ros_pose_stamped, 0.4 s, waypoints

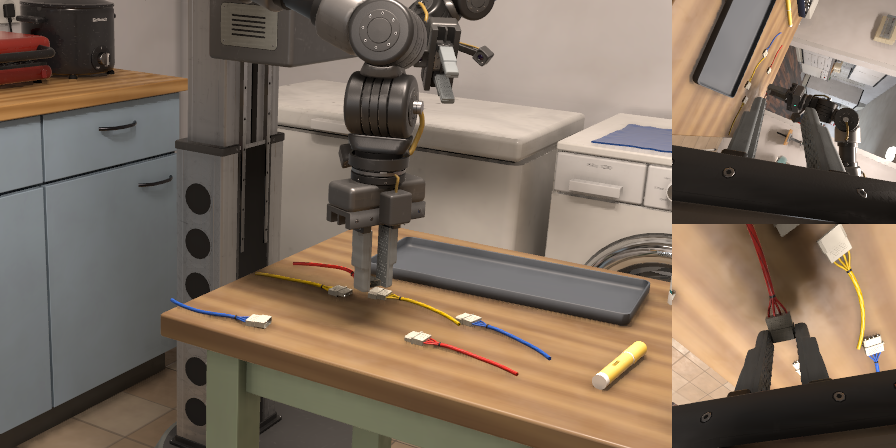R 519 -580 56, 1 0 -100, 40 92 1, 23. L 410 -154 232, 53 -76 -37, 21 -30 93, 36. Camera 1032 -1566 442, -48 83 -28, 86 51 4
right_pose: {position: {x: 0.5187, y: -0.5796, z: 0.0559}, orientation: {x: 0.205, y: 0.979, z: 0.003, w: 0.003}}
right_gripper: {position: 0.0226}
left_pose: {position: {x: 0.4100, y: -0.1538, z: 0.2322}, orientation: {x: 0.789, y: 0.250, z: 0.169, w: 0.534}}
left_gripper: {position: 0.0355}

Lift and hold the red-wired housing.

right_pose: {position: {x: 0.5014, y: -0.5168, z: 0.1218}, orientation: {x: 0.384, y: 0.923, z: 0.019, w: -0.030}}
right_gripper: {position: 0.0000}
left_pose: {position: {x: 0.4098, y: -0.1534, z: 0.2322}, orientation: {x: 0.789, y: 0.250, z: 0.169, w: 0.535}}
